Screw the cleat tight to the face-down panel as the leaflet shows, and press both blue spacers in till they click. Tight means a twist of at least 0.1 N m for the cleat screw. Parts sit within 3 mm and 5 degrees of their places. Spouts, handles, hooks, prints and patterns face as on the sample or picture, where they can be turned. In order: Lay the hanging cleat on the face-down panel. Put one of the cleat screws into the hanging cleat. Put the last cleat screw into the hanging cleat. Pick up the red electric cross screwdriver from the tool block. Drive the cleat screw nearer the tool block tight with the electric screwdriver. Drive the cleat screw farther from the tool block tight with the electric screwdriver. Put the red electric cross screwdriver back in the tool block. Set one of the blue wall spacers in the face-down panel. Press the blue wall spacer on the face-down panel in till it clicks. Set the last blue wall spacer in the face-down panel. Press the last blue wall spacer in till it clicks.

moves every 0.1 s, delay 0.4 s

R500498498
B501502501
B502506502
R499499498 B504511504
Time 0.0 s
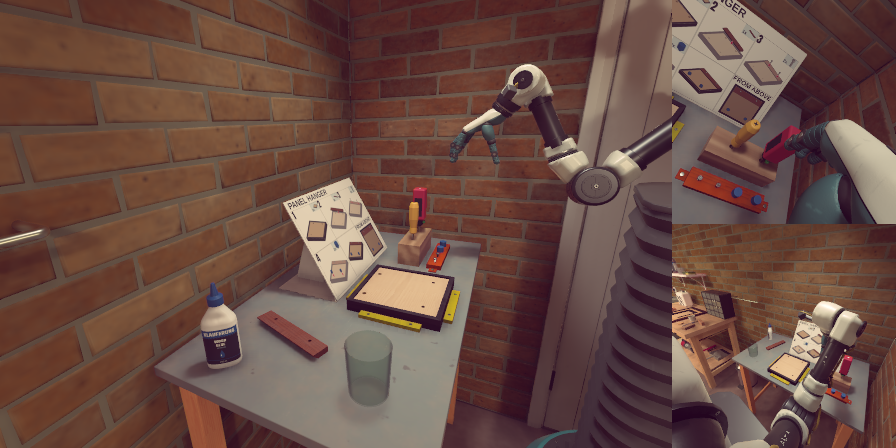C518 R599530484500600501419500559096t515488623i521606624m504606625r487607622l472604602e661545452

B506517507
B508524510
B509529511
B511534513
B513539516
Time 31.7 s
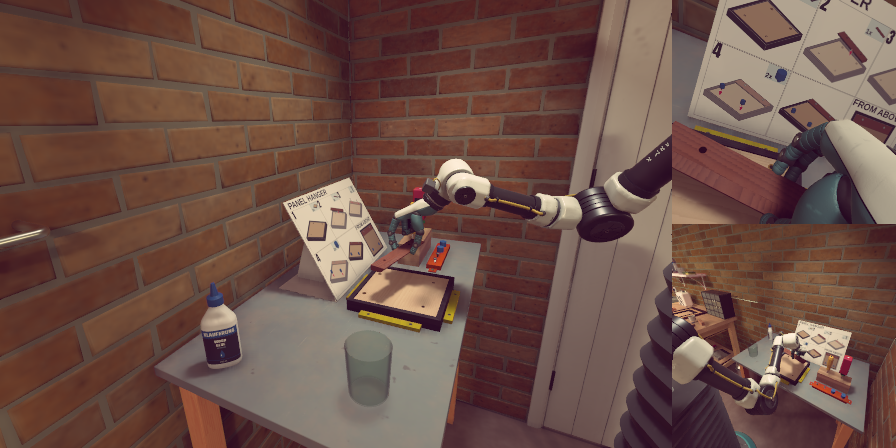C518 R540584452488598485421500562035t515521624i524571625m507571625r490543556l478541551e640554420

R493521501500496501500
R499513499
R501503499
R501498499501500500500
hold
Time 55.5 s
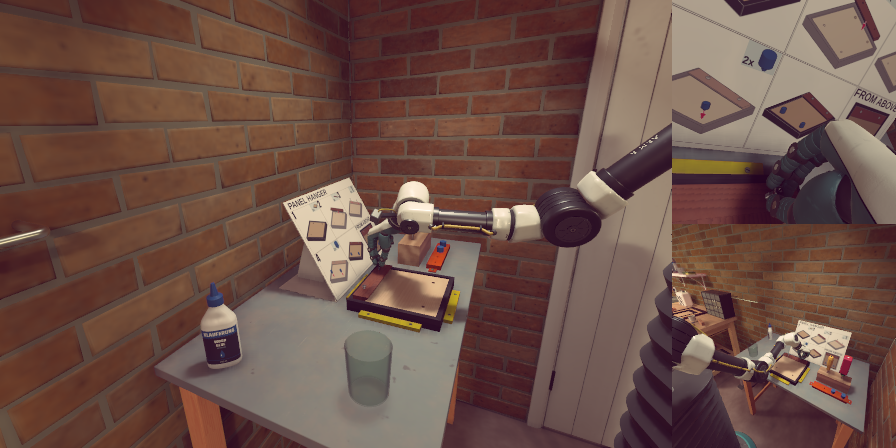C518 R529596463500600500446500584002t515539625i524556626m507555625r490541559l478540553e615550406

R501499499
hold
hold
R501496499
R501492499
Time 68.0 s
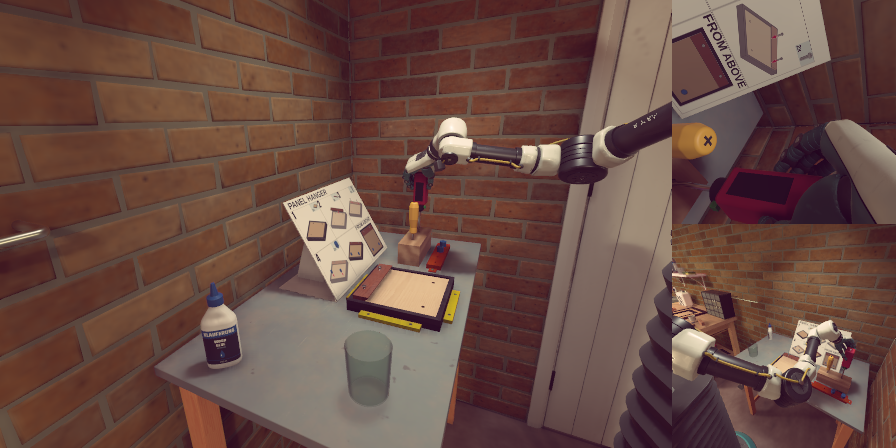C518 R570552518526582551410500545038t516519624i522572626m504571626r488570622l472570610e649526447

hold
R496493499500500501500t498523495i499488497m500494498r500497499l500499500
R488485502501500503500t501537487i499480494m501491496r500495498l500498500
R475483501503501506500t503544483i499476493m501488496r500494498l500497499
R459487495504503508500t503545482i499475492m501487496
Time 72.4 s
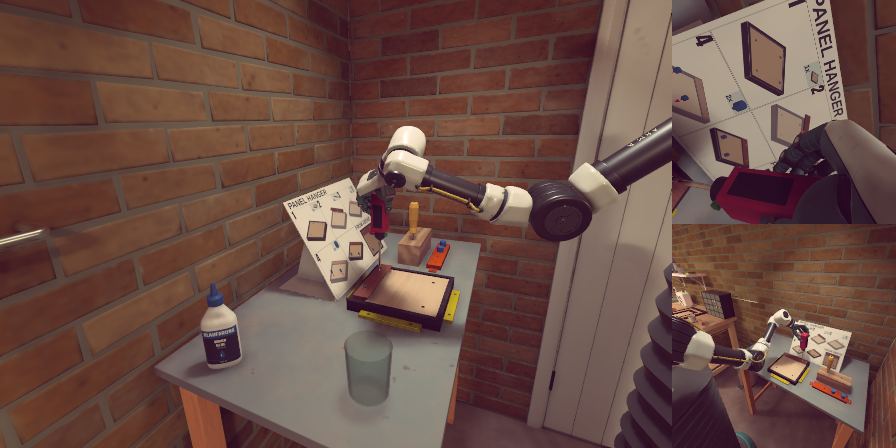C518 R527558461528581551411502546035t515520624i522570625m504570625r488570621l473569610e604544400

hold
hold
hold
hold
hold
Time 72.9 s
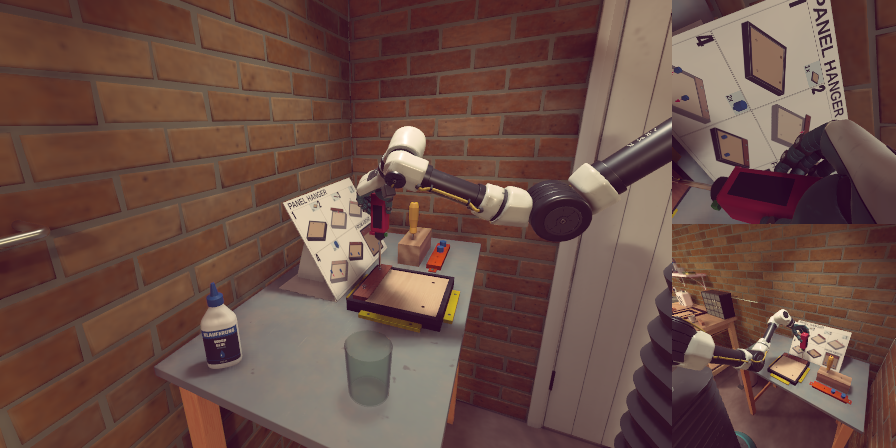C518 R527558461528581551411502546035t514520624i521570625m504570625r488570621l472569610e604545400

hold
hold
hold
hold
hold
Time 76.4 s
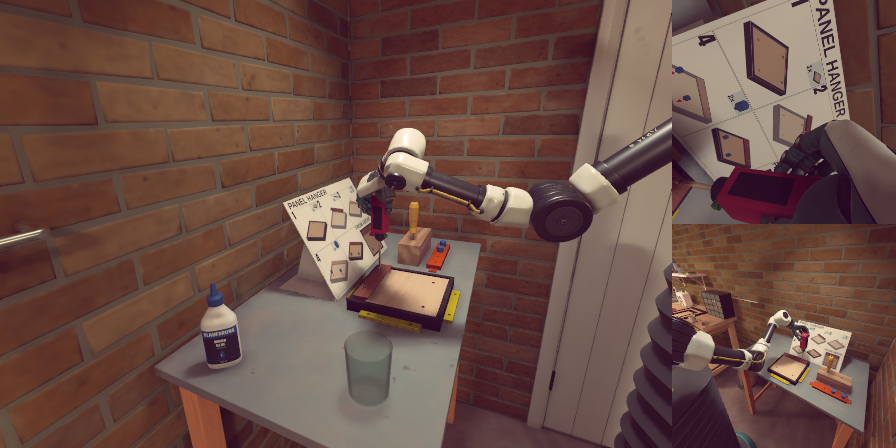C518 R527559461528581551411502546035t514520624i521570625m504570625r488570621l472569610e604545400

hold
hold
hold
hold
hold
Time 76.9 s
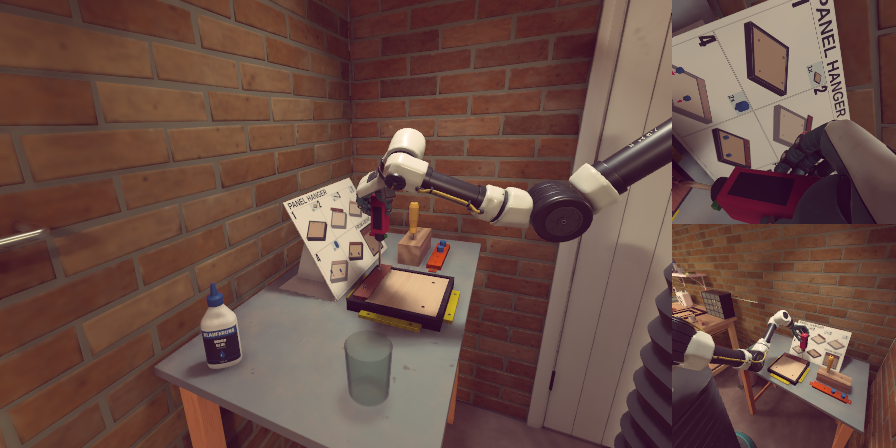C518 R527559461528581551411502546035t514520624i521570625m504570625r488570621l472569610e604545399

hold
hold
R502503499
hold
hold
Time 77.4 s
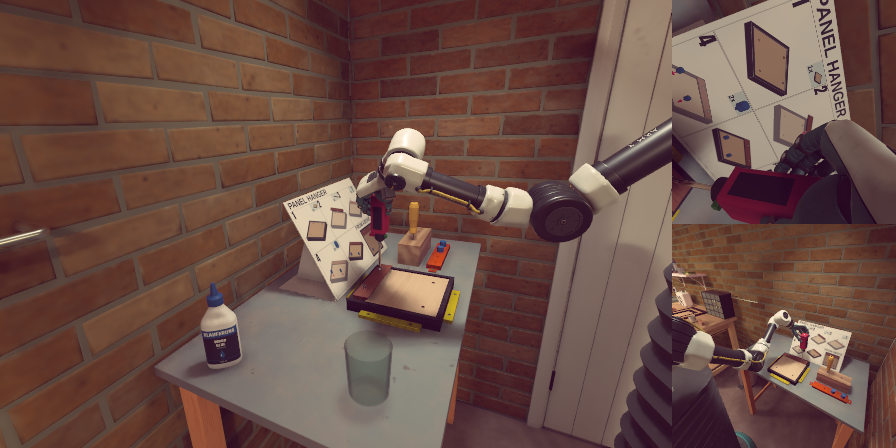C518 R527559461529581551411502546035t514520624i521570625m504570625r488570621l472569610e604545399

hold
hold
hold
hold
hold
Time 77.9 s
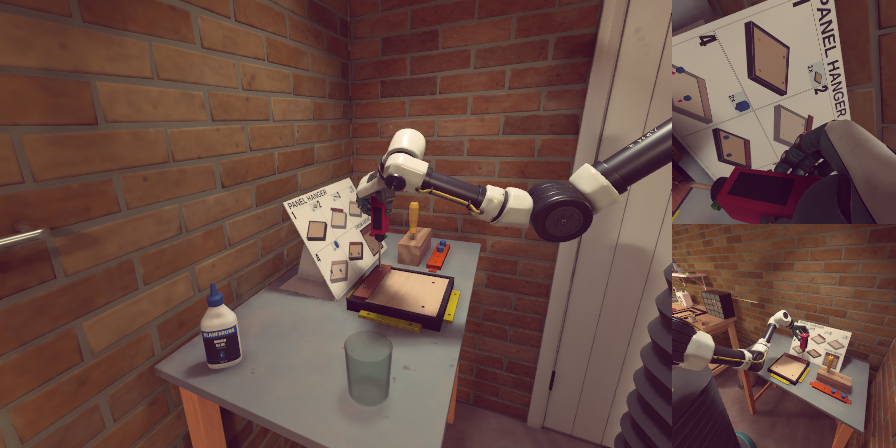C518 R527559461528581551411502546035t514520624i521570625m504570625r488570621l472569610e604545399

hold
hold
R502503498t504544482r500495499
hold
hold
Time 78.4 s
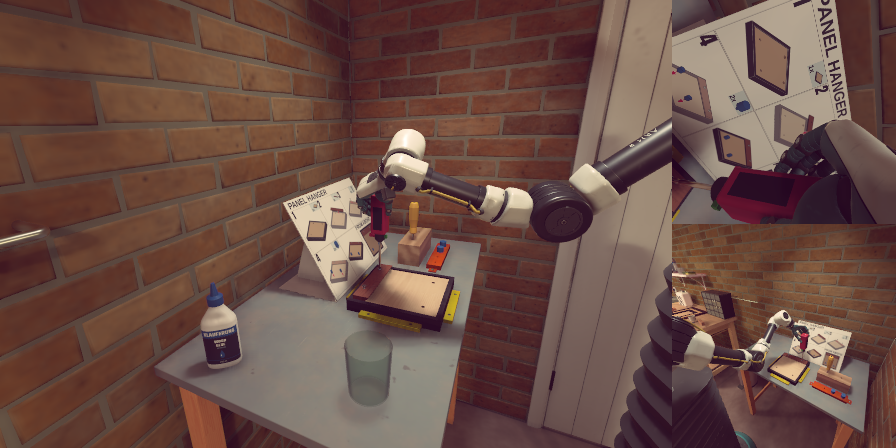C518 R527559461528581551411503545035t514520624i521570625m504570625r488570621l472569610e604545399

Rt507545482i499478493l500497499
hold
Rt510547481i499481494m500490497r500495499
hold
hold
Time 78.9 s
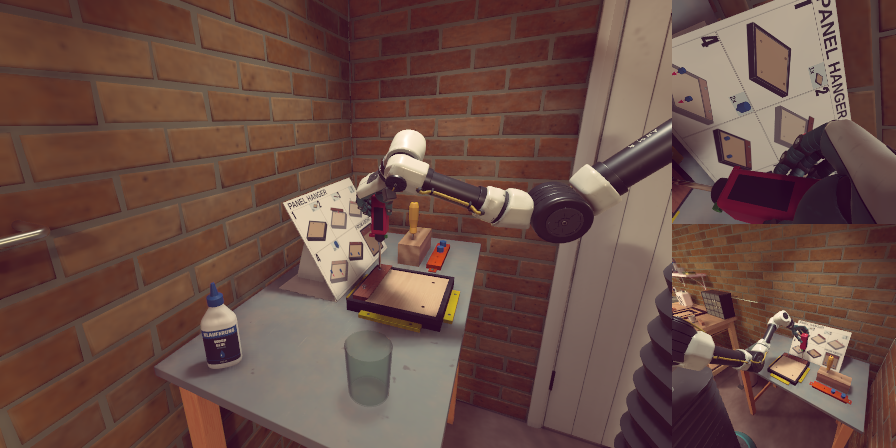C518 R527559461527581552410502544036t510518624i521567625m504569624r487571621l473570609e605545399

R502499499t511547481l499497500
R502496499499502499500
R503495498499496500500
R504495497500491500500
R504495497500487500500t511548480l499496500
R504496497500486500500
R503496497500486500500t507546481i500477493m501488497
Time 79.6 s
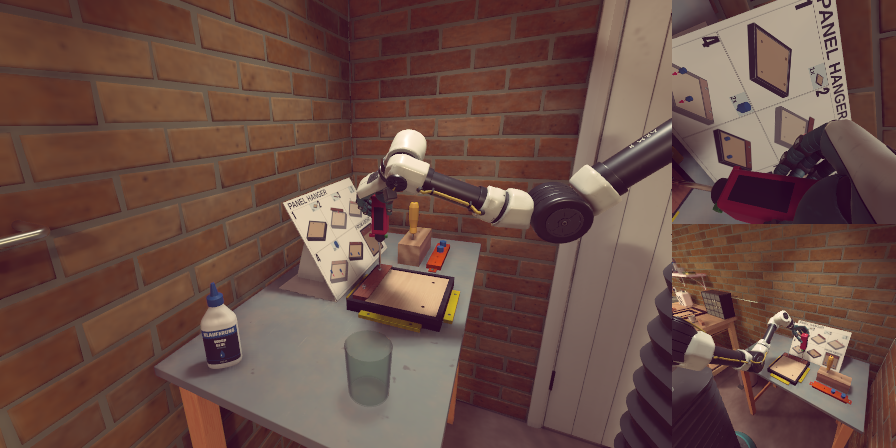C518 R527559461527581552410503543036t512518625i521568625m504569624r487570621l472570609e606546400

R503496497500487500500i500475492m501488496l500496500
R501496498500491501500t503544482r500495499
R501495499
R501492499t501544481l500499500
R500489498
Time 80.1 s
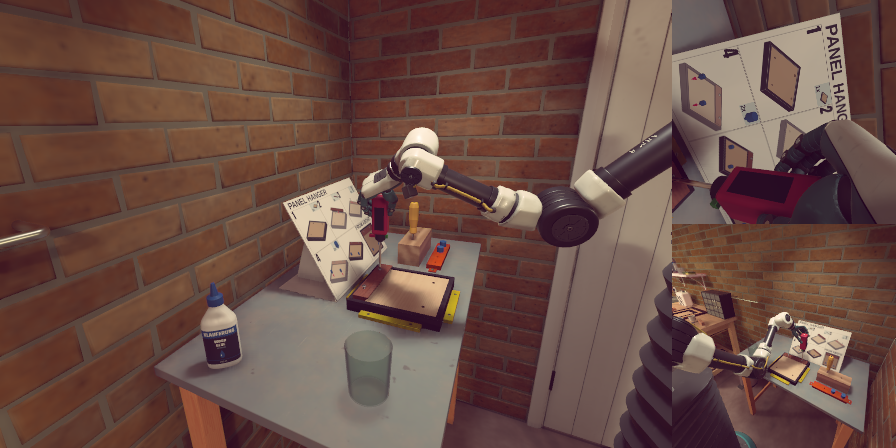C518 R528559460515581556402504520035t519521624i521571626m504570625r487569621l472568609e612549404

R500491498
hold
Rt500544482m500487495l501498499
hold
hold
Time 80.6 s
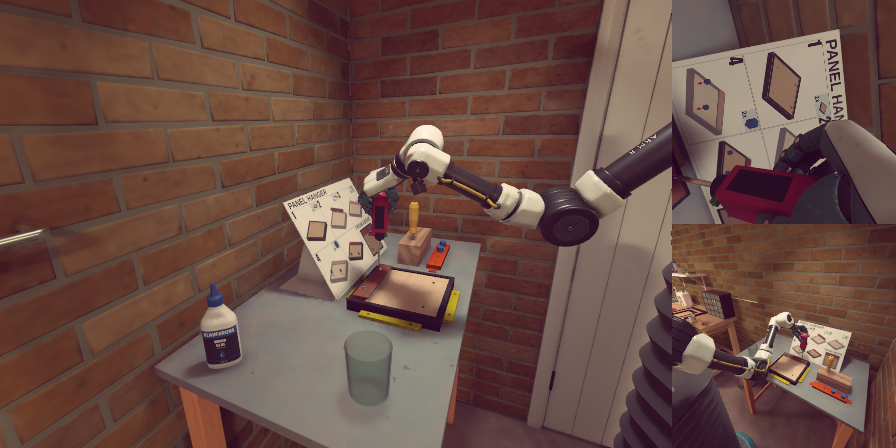C518 R528557460511581557401503515035t519521624i522571626m504570625r487569621l472567610e613549406

R498487493500502500500
R493479485500505499500t499544482
R483481471500510499500
R475489457500515499500
R470493449500518498500
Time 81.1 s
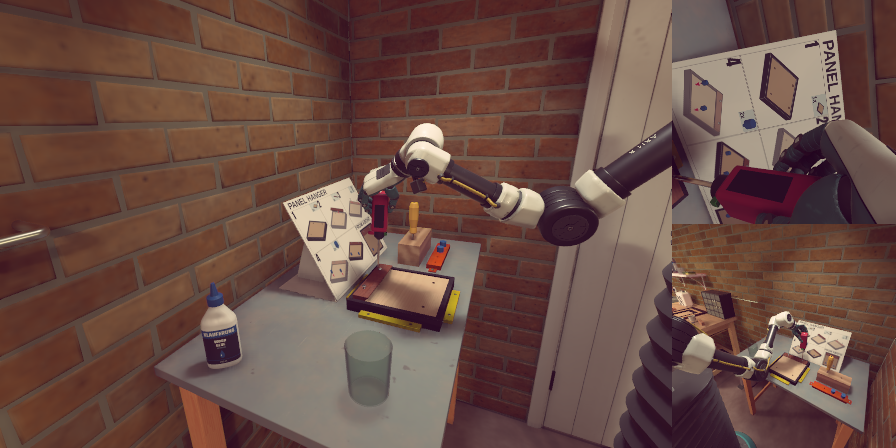C518 R528557460511581557401503515035t519520624i522571626m504570625r487569621l473567609e612549405

R471493450501517498500t498544482r501495499
R479500463501513499500
R488507476500508500500
R496507490500504500500
R499501496
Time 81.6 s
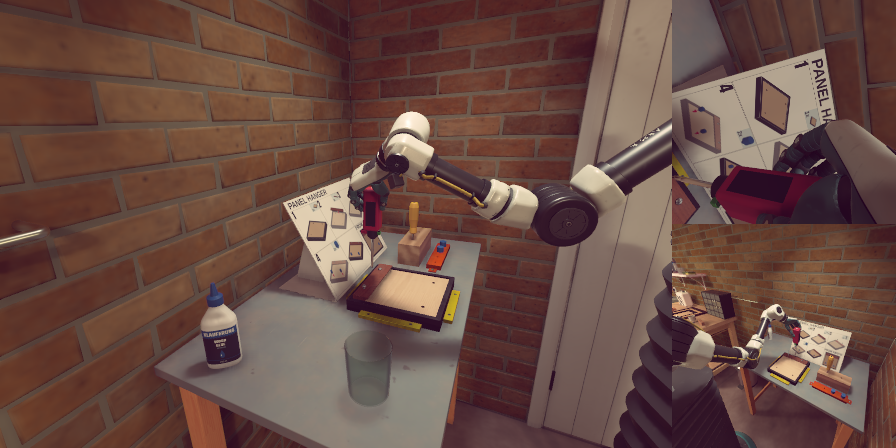C518 R518551443525581552407505536035t518520624i522571626m504570625r487569621l473567609e595540385

hold
Rt498544482l501498500
hold
hold
R501502499500500501500
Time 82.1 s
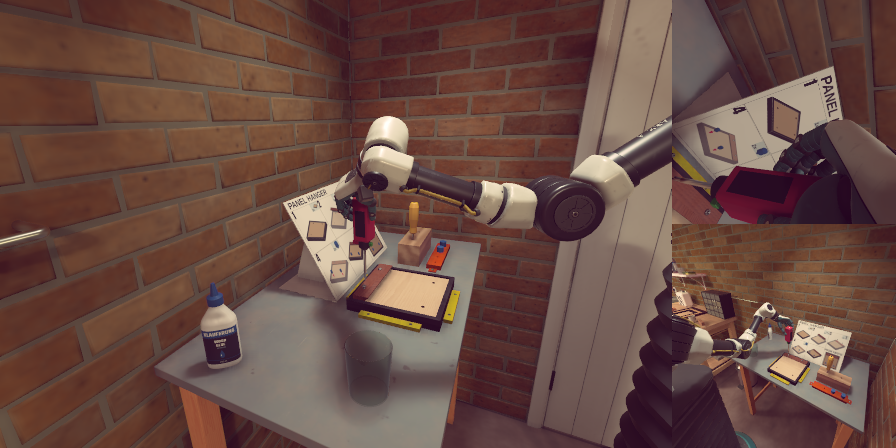C518 R514553435531581550411505546035t517520624i522571626m504570625r488569622l473568609e592537381

R502506499500500502500
R502508499
R501506499
R501504499
R501504498
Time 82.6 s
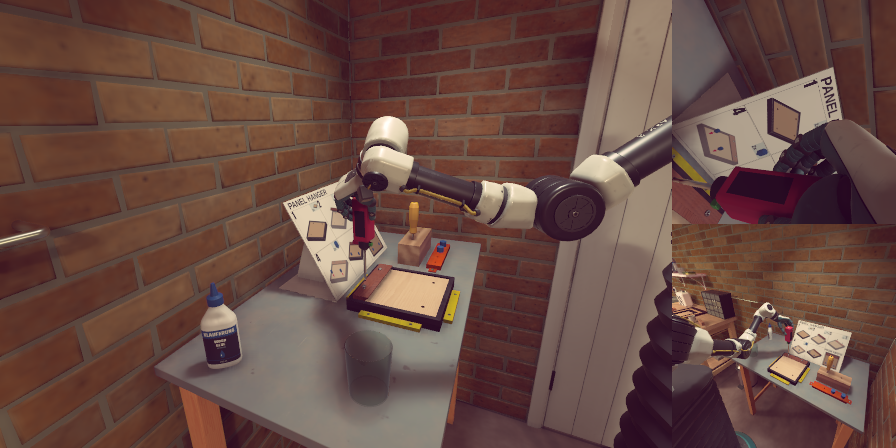C518 R514555434530581550411505546035t516520624i522571626m504570625r488569622l473568609e593538381

R501503498t498544482
hold
hold
hold
R502503499
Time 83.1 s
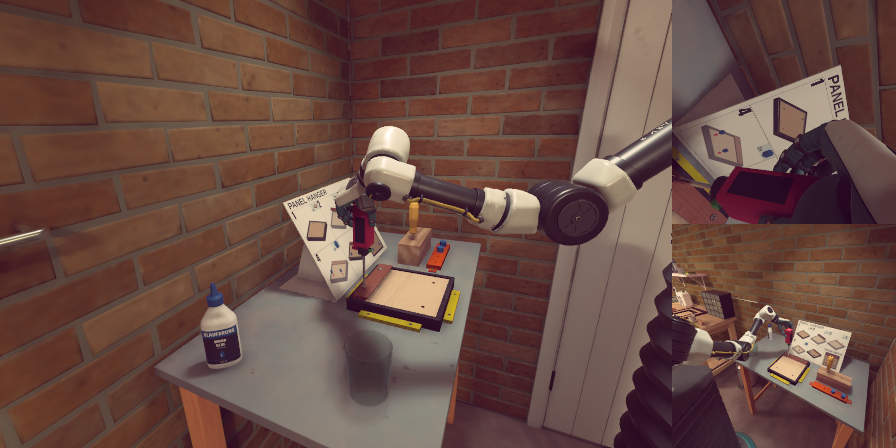C518 R514558434529581550411503546035t515520624i522571626m504570625r487569622l473568609e594539381

hold
R502504498
hold
hold
hold
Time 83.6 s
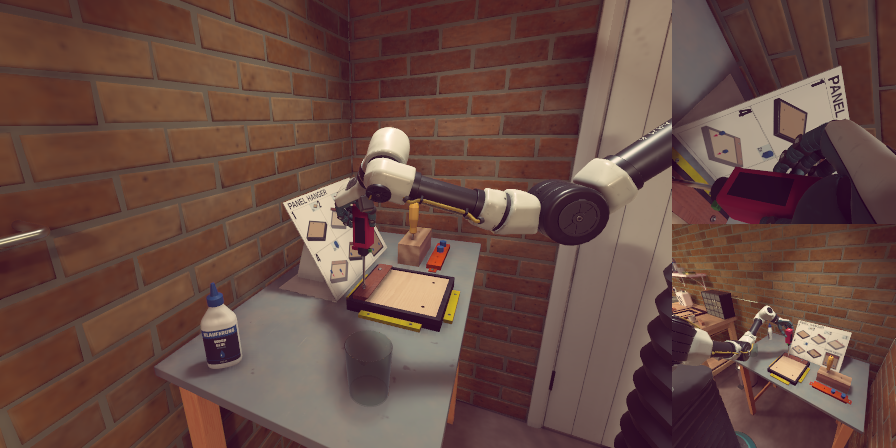C518 R513558434529581550411503546035t514520624i522570626m504570625r487570622l473569609e594539381

hold
hold
hold
hold
hold
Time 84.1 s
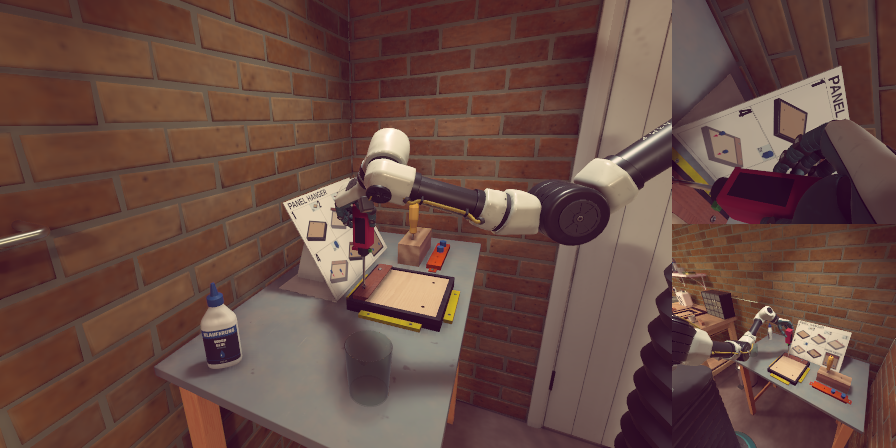C518 R513558434529581550411503546035t514519624i522570626m504570625r487570622l473569609e594539381

hold
hold
R502504498
Rt502544482m501488496l501498500
hold
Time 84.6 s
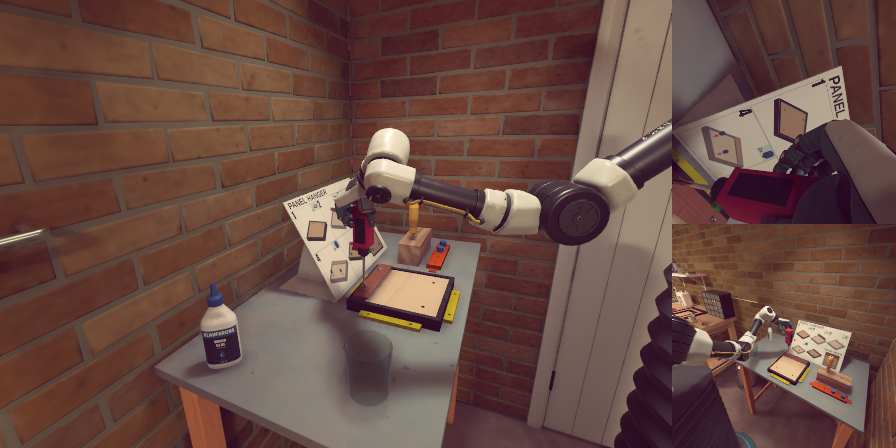C518 R513558434529581550411503546035t514519624i522570626m504570625r487570622l473569609e594539381

hold
hold
hold
hold
hold
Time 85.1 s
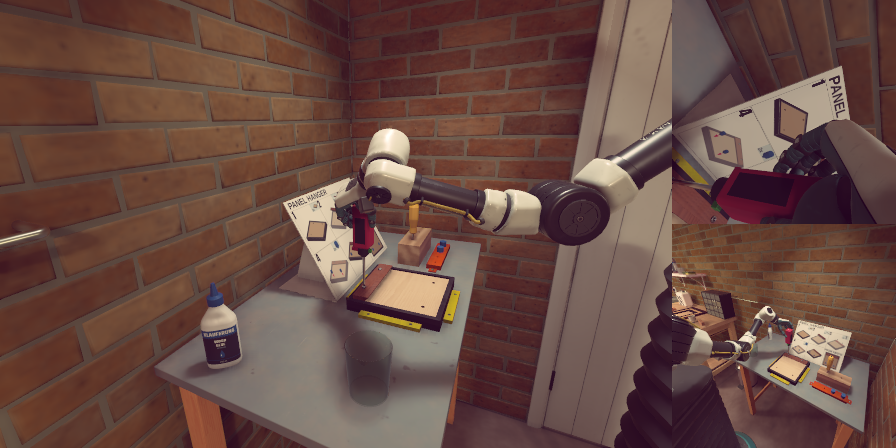C518 R513558434529581551411503546035t514520624i522570626m504570625r487570622l473569609e594539381

hold
hold
hold
hold
hold
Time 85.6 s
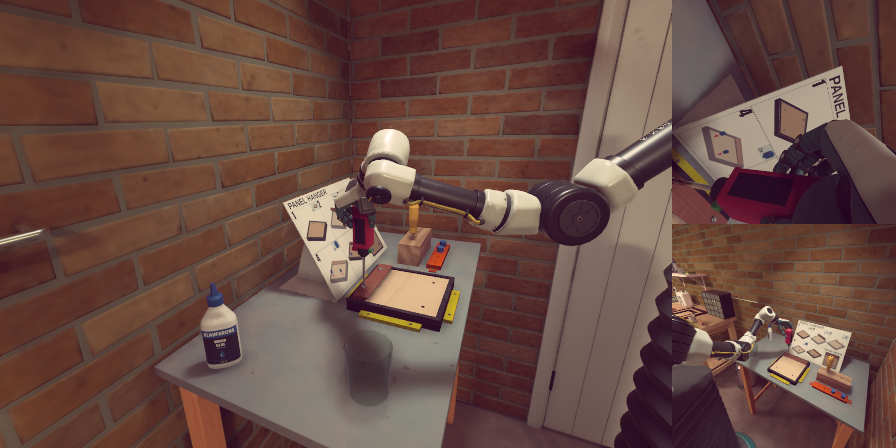C518 R513558434529581551411503546035t514520624i522570626m504570625r487570622l473569609e594540381

R503504498
hold
hold
hold
hold
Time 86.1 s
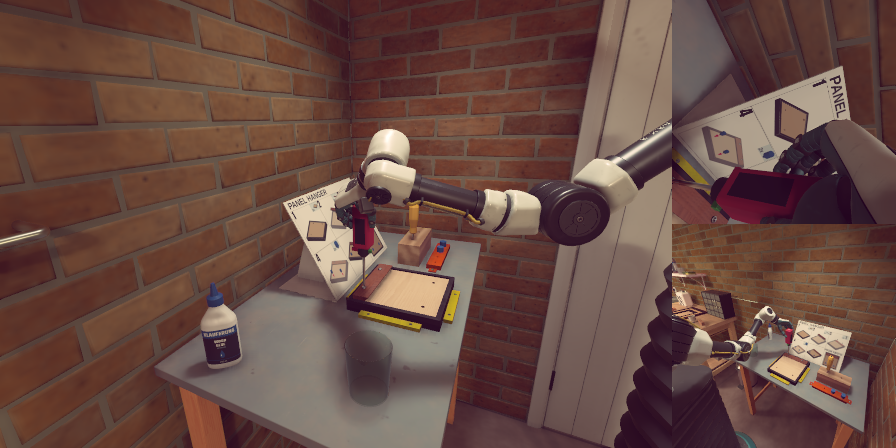C518 R513558434529581551411503546035t514520624i522570626m504570625r487570622l473569609e594540381

hold
Rt503544482r501493498
hold
hold
hold
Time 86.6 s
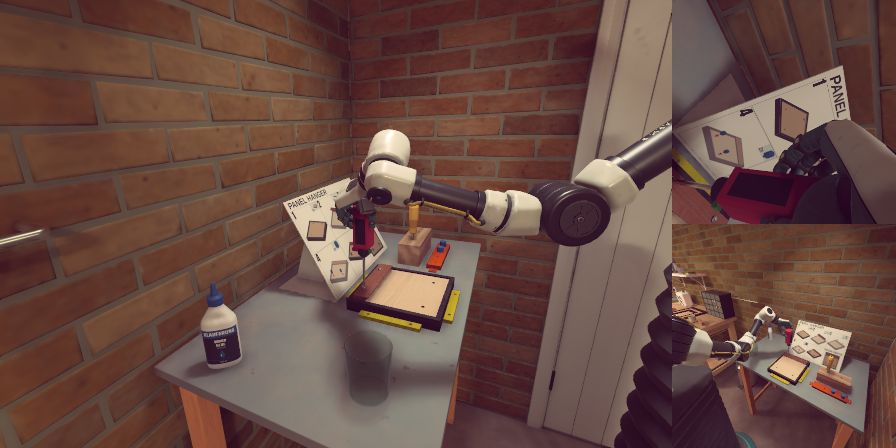C518 R513559434529581551411503546035t514520624i522570626m504570625r487570622l473569609e594540381

hold
hold
hold
hold
hold
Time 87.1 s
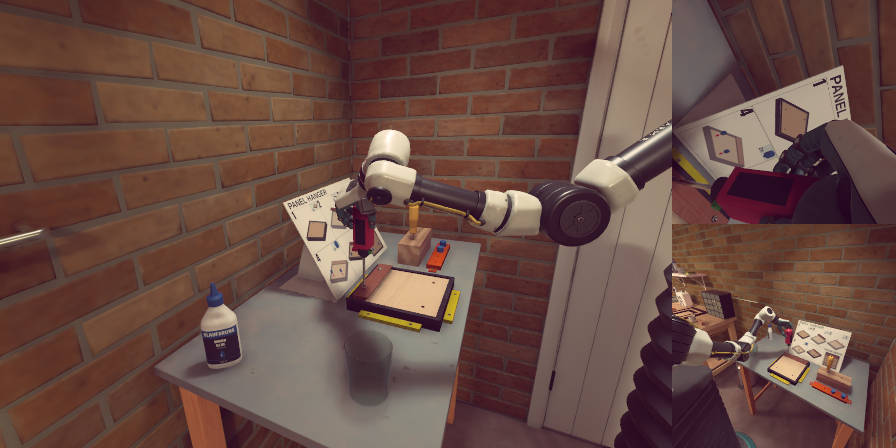C518 R513559434529581550411503546036t515520624i522570626m504570625r488569622l473569609e594540381

R502504498
hold
hold
hold
hold
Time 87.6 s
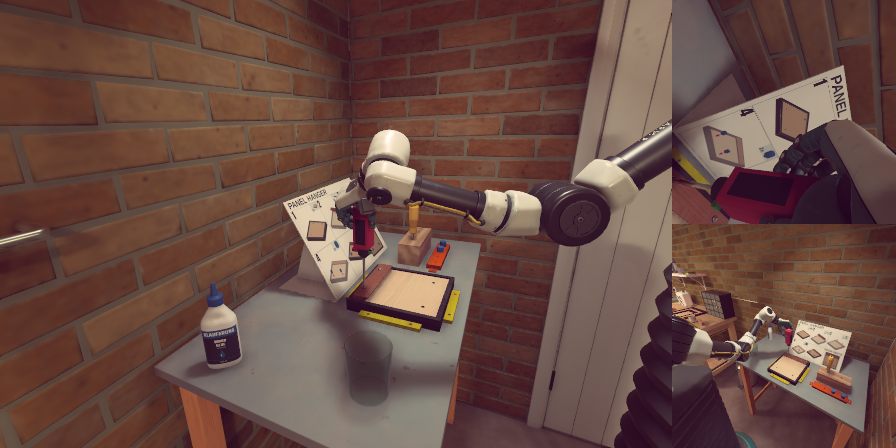C518 R513559434529581550411503546036t515520624i522570626m504570625r488569622l473569609e594540381

hold
hold
hold
hold
hold
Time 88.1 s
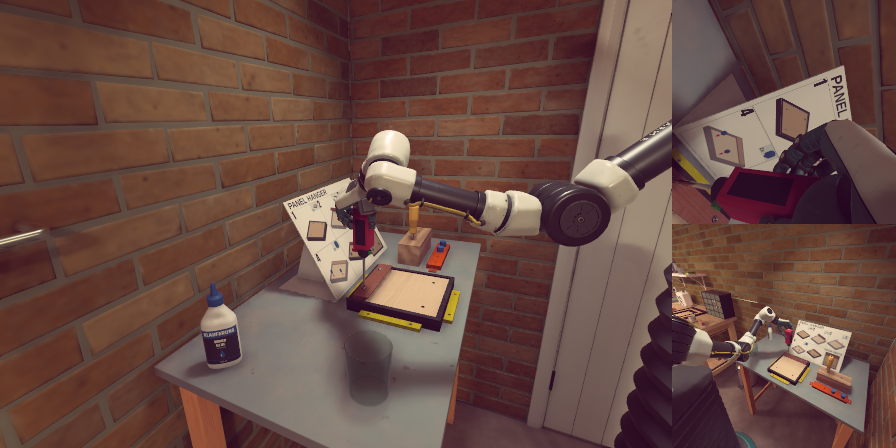C518 R513559434529581550411503546036t515520624i522570626m504570625r488569622l473569609e594540381

hold
Rt505545482i498477492r500494498
R502503499
hold
Rt509547482i499480494m500490497r500495499
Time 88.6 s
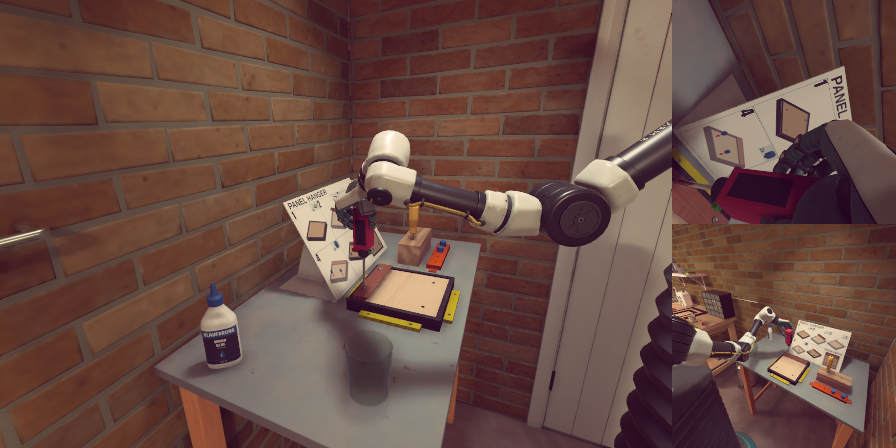C518 R513559434528581551411503545036t513519624i522569625m505570625r488570621l473569609e595540381

R503502499
Rt511547481i499481494l500497499
hold
R503501498
R503498498t512548481r500496499
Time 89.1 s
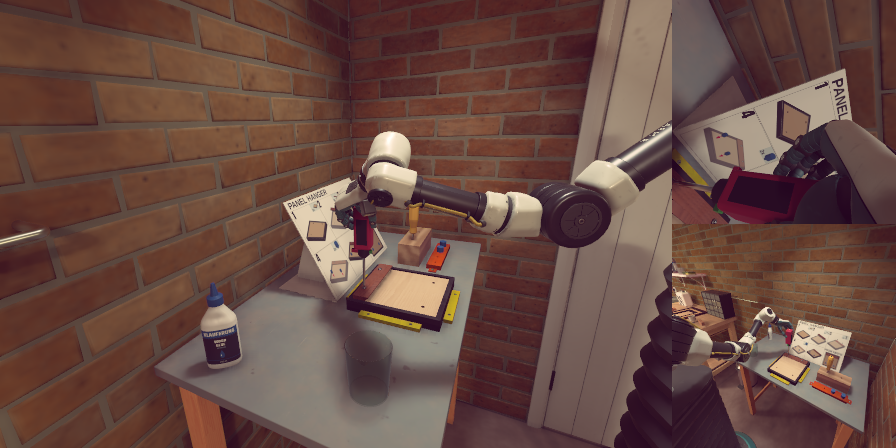C518 R513559434527581551410503544036t511517625i521567625m505569624r488570621l473570609e595540381

R503496498499499499500
R504496497499493499500t512548481l499498500
R504496497500488500500
R504496497500486500500
R504497497500485500500i499477492m500489496l500497500
R503497497500485500500
R502497498500488500500t504544481i500474491m500487495r500496499
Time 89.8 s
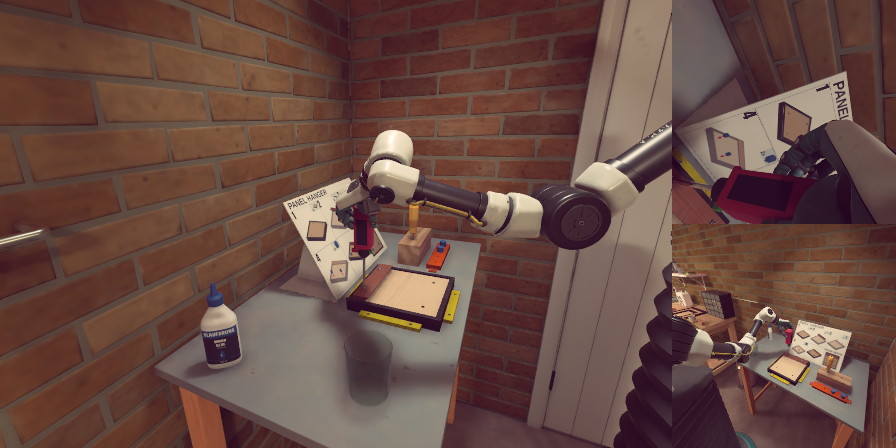C518 R514559434523581553406504534036t515519625i521569625m505570625r488570621l472569609e597543381

R501496499
R501494499500498501500
R501491499
R501490499t502544482l500498500
hold
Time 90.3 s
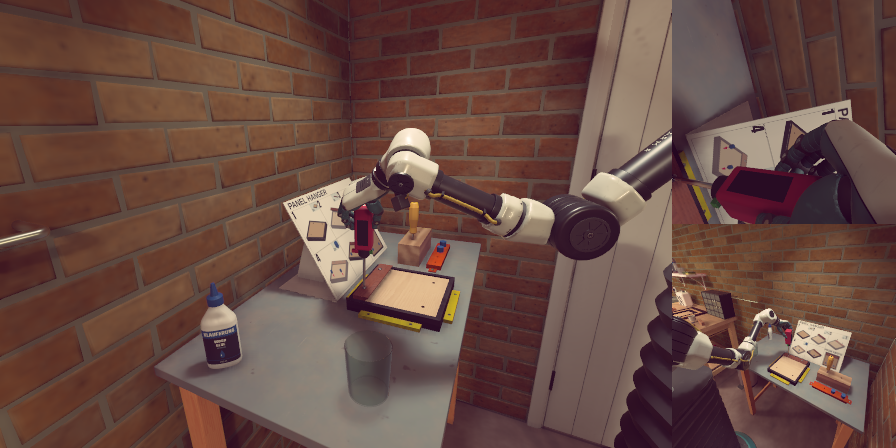C518 R515559434512582557401505514035t519520625i521571626m504570625r487569621l472568609e602547383

Rt500544482i498473491m500488496l500498500
hold
R501497498
R501495498t498541484i500475492r501497500l501498500
R502484500501500500500t496533489i500480494m501491497r501498500l501499500
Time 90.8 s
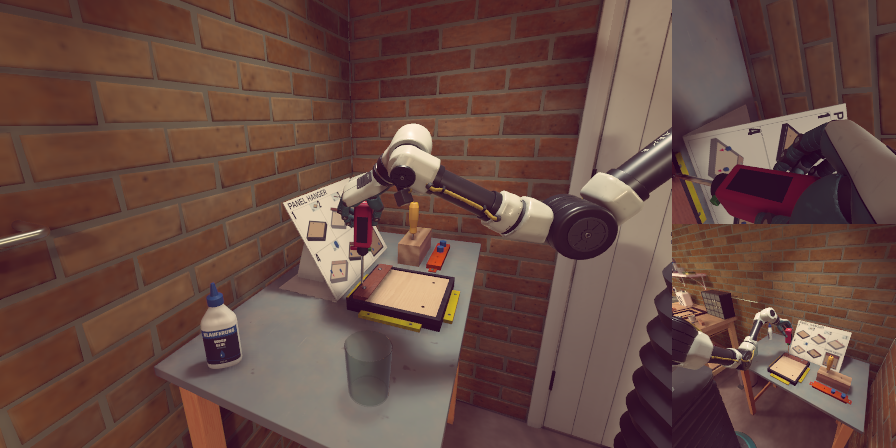C518 R514557434511582556401504513035t520521625i522571626m504570625r487569621l473567609e601547383

R504473505502501501500t495528492i500483496m501492498
R512472521505503503500t495524493i499485496m500493498l501499500
R519480538508504505500t495522494i499486497m500494498r500498500l501499500
R524487549509504505500t495520495i500487497r500499500
R524489552508504505500t496519496i500488498m500495499l501499500
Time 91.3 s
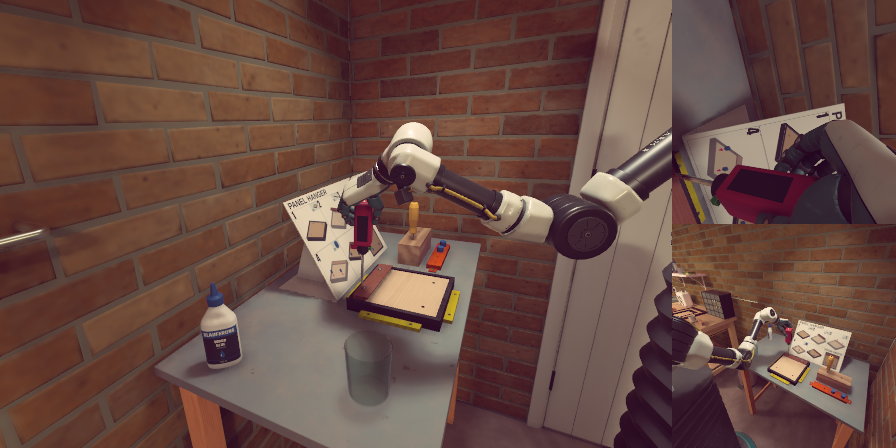C518 R515552435511581557401503514036t518520625i521571626m504570625r488569621l473567609e600546384

R524489552506503504500t496518496i500489498
R523490551505502504500i500491498m500496499
R523489550504501503500t497518497l501499499
R524489549502501502500
R526487549501502502500t497517497
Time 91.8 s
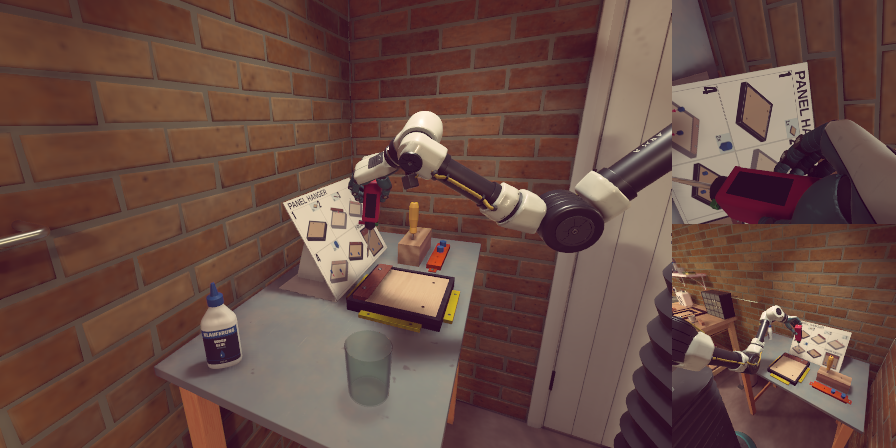C518 R524546459508575566402493520037t515518625i521570626m504570625r488570622l473568610e609548400

R527486549500502501500i499492498l501500500
R529485548499502501500
R531485547498502500500
R534485545497504499500l501500500
R536487543496505499500
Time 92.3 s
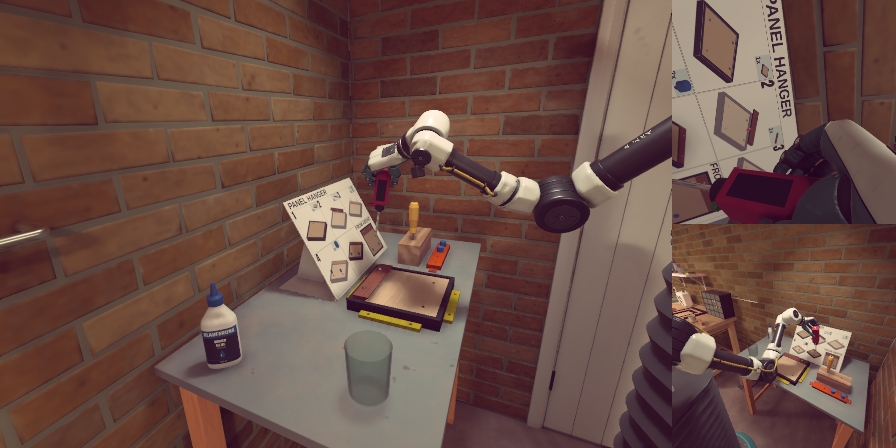C518 R534542483507573568403489522037t515518625i521570626m504570625r488570622l473569609e621543422

R540492539495507498500t499517497
R543498535493508496500
R544509527492511493500
R541518519492512491500l499500500
R529524509494509493500
